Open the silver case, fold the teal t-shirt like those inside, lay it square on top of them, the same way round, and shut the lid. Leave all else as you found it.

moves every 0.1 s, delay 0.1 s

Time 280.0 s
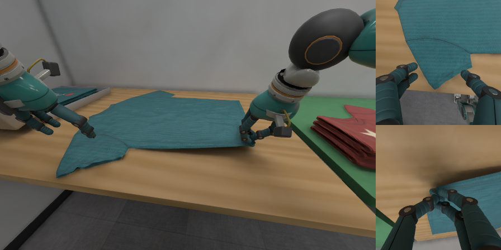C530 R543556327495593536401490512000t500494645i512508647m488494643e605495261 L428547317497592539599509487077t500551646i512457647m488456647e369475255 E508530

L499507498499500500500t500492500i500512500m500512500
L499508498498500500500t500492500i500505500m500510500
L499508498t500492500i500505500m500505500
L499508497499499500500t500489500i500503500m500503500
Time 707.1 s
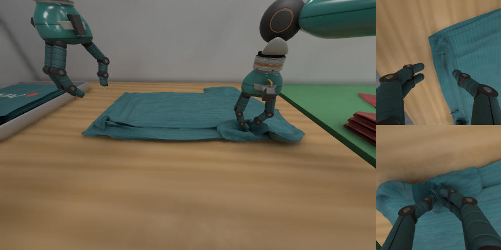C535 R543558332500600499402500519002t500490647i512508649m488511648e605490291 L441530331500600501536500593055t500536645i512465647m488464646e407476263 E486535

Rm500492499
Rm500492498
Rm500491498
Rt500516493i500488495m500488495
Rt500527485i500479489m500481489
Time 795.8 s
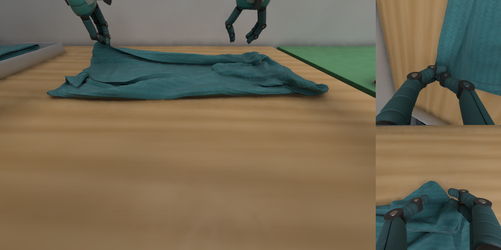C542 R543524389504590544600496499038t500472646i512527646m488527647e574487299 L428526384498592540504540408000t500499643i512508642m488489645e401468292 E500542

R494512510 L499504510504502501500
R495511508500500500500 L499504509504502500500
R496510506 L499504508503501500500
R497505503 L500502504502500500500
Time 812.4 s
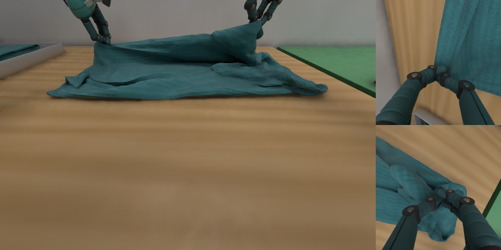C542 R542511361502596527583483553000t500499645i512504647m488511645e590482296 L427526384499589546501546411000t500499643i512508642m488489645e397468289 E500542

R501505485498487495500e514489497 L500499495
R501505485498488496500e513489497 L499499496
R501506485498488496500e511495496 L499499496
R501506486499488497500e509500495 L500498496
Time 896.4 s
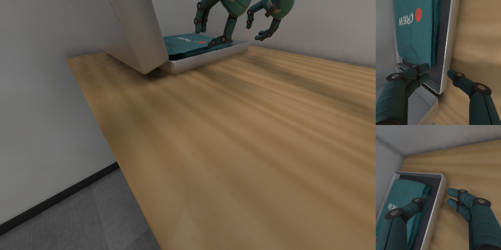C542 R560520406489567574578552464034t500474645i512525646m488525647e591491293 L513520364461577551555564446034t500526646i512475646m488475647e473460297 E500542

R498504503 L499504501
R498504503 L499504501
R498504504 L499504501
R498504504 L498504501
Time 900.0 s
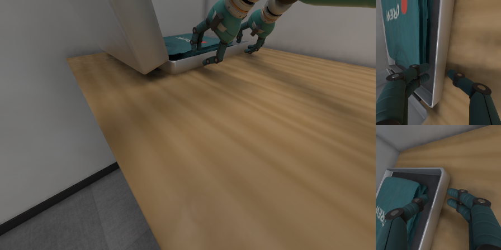C542 R556533413488567574578552465034t500474645i512525646m488525647e577491297 L510533367460576551555564447034t500526646i512475646m488475647e475468296 E500542

R499506501 L500506501
R499504501 L500505500
hold
hold
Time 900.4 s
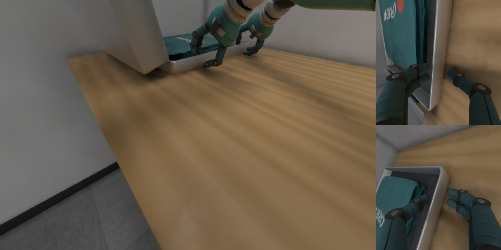C542 R556534414488567574578552465034t500474645i512525646m488524646e576492297 L510535367460576551555564447034t500526646i512475646m488475647e475469295 E500542

R499502500499500500500m500502500
hold
Rm500503501
Rt500505500i500496500m500497501 Lt500494500i500504500m500505500
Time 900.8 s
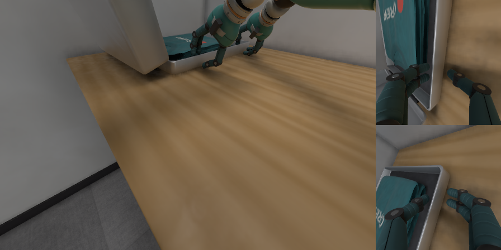C542 R556534414489567573578552465033t500474645i512525646m488524646e576491297 L510535367460576551555564447034t500526646i512475646m488475647e475470295 E500542

L500500501
Ri500496500m500496500 Li500504500m500505500
Rt500504500i500496500m500495500 Lt500494500i500504500m500506500
Rt500504500i500496500m500496500 Lt500495500i500504500m500501500
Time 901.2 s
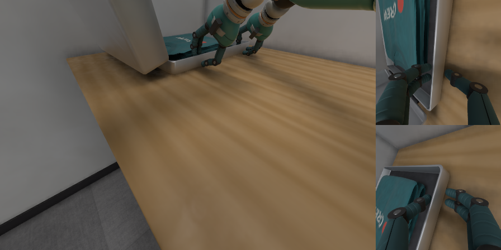C542 R556535414489567573578552464024t500479645i512521646m488519646e576491297 L510535367460576551555564447023t500520646i512479646m488479647e475470295 E500542

Rt500504500i500496500m500496500 Lt500495500i500505500
Rt500505500i500496500m500495500 Lt500494500i500499500
Rt500499500i500496500 Lt500495500i500499500m500500499
Ri500496500m500496500 Lt500495500
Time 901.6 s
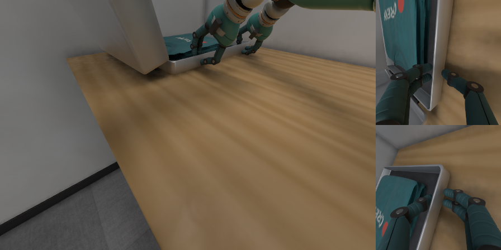C542 R556535414488567573578552465016t500482646i512516646m488514646e576491297 L510534367460576551555564447017t500513646i512479647m488479647e475469295 E500542

Ri500496500m500495500 Lt500495500
Ri500496500 Lt500495500
Ri500496500m500495500 Lt500498499i500502499m500502499
Ri500496500m500495500 Lt500491495i500510497m500509497
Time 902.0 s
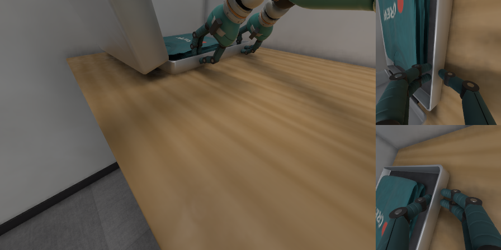C542 R556535414489567573578552464014t500480646i512512646m488510647e576491297 L510535367460576551555564447012t500508646i512479647m488478647e475470295 E500542

Ri500496500m500498500 Lt500481488i500518493m500517494
Ri500496500m500501500 Lt500475483i500524490m500524491
Ri500495500 Lt500481487m500522491
Rt500505499i500497499m500495498 Lt500483489i500523490m500523490
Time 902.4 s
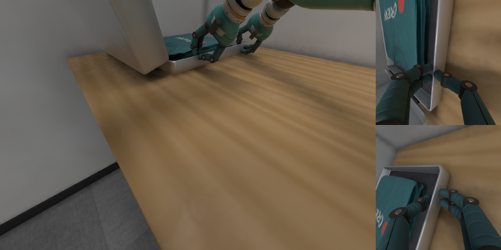C542 R556535414489567573578552464012t500479646i512509647m488509647e576491297 L510534367460576551555564447000t500498640i512483646m488482646e475469295 E500542

Rt500517493i500489494m500486494 Lt500485491i500523490m500524490
Rt500527487i500481489m500478489
R500500501t500530484i500478488m500477488 Lt500490494i500514494m500514495
Lt500493496i500511495m500511496
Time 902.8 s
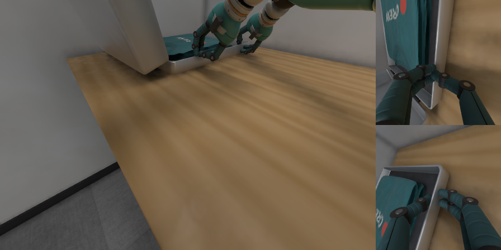C542 R556535414489568573578551464007t500482645i512507646m488507646e575491298 L510533367460576551555565447000t500495638i512488644m488487644e475469295 E500542

Lt500497499i500508497m500508498
Lt500500501i500505498m500505499
Lt500504503i500502500m500502500
Lt500508504i500499501m500498501
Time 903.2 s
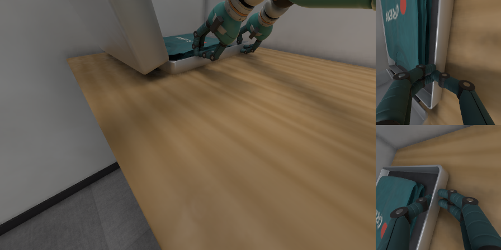C542 R556535414490568573578551463007t500482645i512507646m488507646e575491298 L510533367460576551555565447000t500496639i512487645m488486644e475469295 E500542

Li500498501
hold
Lt500502501
hold
hold
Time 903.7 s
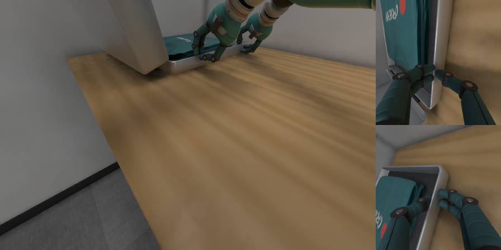C542 R556535414490568572578551463007t500482645i512507646m488507646e575491298 L511533367460576551555565447001t500503643i512486645m488484645e475469295 E500542

hold
hold
R500501501500500500500 L500500501500500500500
hold
Li500501500
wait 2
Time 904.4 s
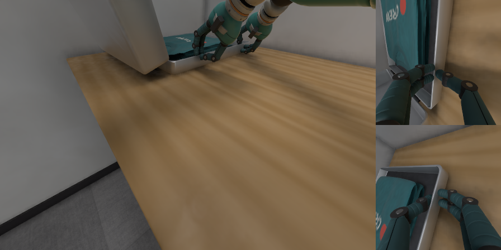C542 R556535414492569572578550461007t500483645i512507646m488507646e574490298 L511533367460576551555565447001t500503643i512486645m488485645e476469295 E500542

Lm500501500
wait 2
Rm500477487
hold
L500502500
Lt500505502i500498501m500498501
Lt500514502i500495501m500495501
Lt500519502i500493501m500494501
Li500493501m500494501
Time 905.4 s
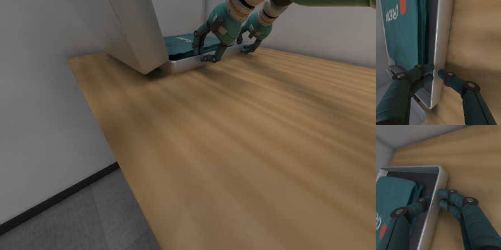C542 R556535414492569572578550461007t500483645i512507646m488507646e574490298 L511534367460576551555565447020t500518645i512481646m488480646e475469295 E500542

hold
Li500498500m500498501
hold
Lt500501500
Lm500501500
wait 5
L499500501499500499500
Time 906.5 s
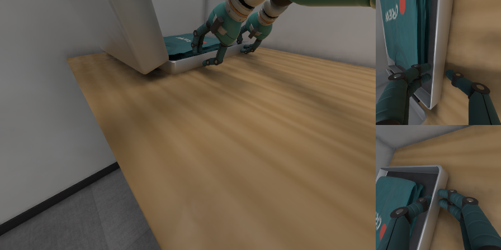C542 R556535414492569572578550461007t500483645i512507646m488507646e574490298 L511534367460576551555565447028t500523645i512478646m488478647e475469295 E500542

L498500502497500498500
L498500502496500497500
L498500502496500496500
L498500502496500496500
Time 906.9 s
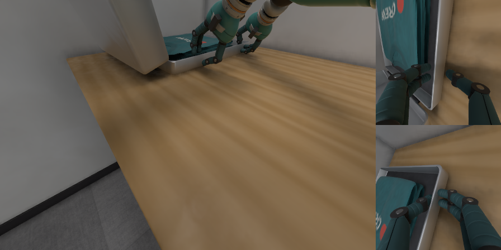C542 R556535414492569572578550461007t500483645i512507646m488507646e574490298 L510533368464581547558559444028t500523645i512478646m488478647e473468296 E500542

L498501502496501497500
L498503502498500498500
L499505501
L500506501
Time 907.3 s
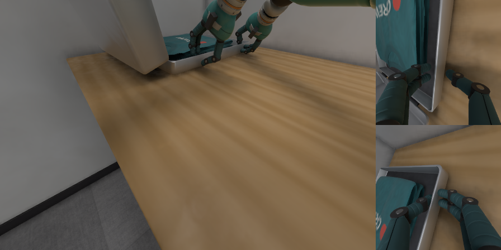C542 R556535414492569572578550461007t500483645i512507646m488507646e574490298 L509535368466583545559556442028t500523645i512478646m488478647e472469297 E500542

L500505500
L500502500
hold
hold
Lt500497500i500503500m500504500
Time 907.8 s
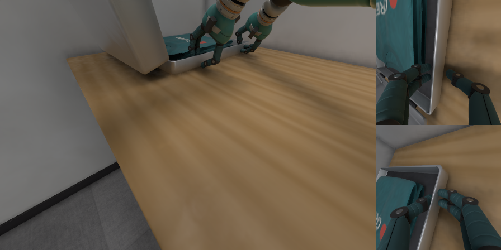C542 R556535414492569572578550461007t500483645i512507646m488507646e574490298 L509536368466583545559556442028t500523645i512478646m488478647e472469297 E500542

Lt500495500i500505500m500506500
hold
Lt500495500i500505500m500506500
Lt500495500i500505500m500506500
Li500505500m500506500
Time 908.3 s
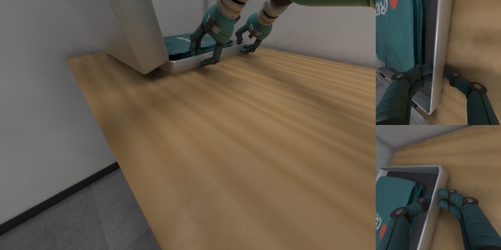C542 R556535414492569572578550461007t500483645i512507646m488507646e574490298 L509535368466583545559556442016t500517645i512483647m488484647e472469297 E500542

Lt500495500i500505500m500501499
Lt500495500i500500499m500500499
Li500499499
Lt500495500i500499500
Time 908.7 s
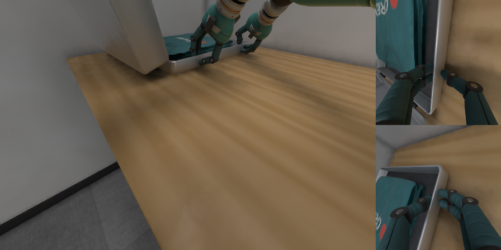C542 R556535414492569572578550461007t500483645i512507646m488507646e574490298 L509535368466583545559556442009t500512645i512486647m488485647e472469297 E500542

Lt500495500
Lt500499500
Lt500491495i500509496m500510496
Lt500481488i500518492m500519492
Lt500473482i500524488m500525488
hold
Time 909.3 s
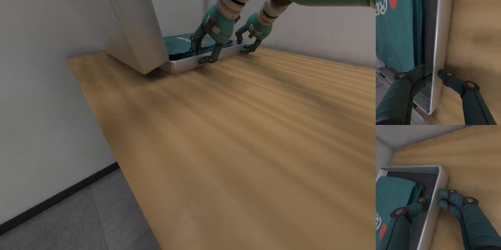C542 R556535414492569572578550461007t500483645i512507646m488507646e574490298 L509536368466583545559556442001t500505643i512487646m488487646e472469297 E500542

Lt500476485i500523489m500524488
hold
Lt500477486
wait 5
Rm500476487
hold
hold
hold
R501501500 L501499499
R502501498 L503499498
R503501497 L504499497
R504501495 L505499495
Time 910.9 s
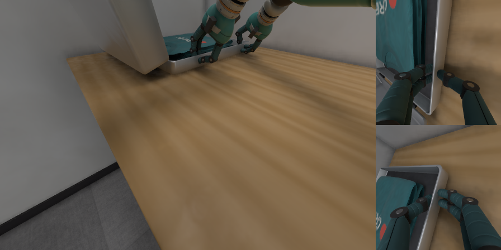C542 R556535413491569572578550462007t500483645i512506646m488506646e575491297 L509536368466583545560556442001t500505643i512487646m488487646e472469296 E500542

R505501494 L506499494t500478487i500523488m500525487
R506501494 L507499493
R506501494 L507499493
R507501494i500481490 L508499493
